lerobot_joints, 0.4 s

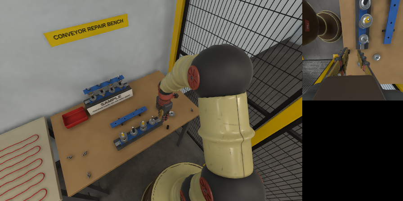R joints 6 1 36 108 1 35 -113, 476 -44 169, 0 1 -100, 96 27 0, 32. Torso joints 272. Base. Camera 48 168 938, 59 -19 -79, -30 -95 0
{"j1.pos": 6.2, "j2.pos": 0.7, "j3.pos": 36.4, "j4.pos": 107.5, "j5.pos": 1.1, "j6.pos": 35.3, "j7.pos": -112.9, "grip.pos": 24, "t1.pos": 272.5, "forward.pos": 0.0, "left.pos": 0.0, "turn_left.pos": 0.0}

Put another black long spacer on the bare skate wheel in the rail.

{"j1.pos": 12.3, "j2.pos": 5.1, "j3.pos": 40.0, "j4.pos": 106.4, "j5.pos": 0.6, "j6.pos": 28.7, "j7.pos": -118.2, "grip.pos": 24, "t1.pos": 272.4, "forward.pos": 0.1, "left.pos": 0.0, "turn_left.pos": 0.0}
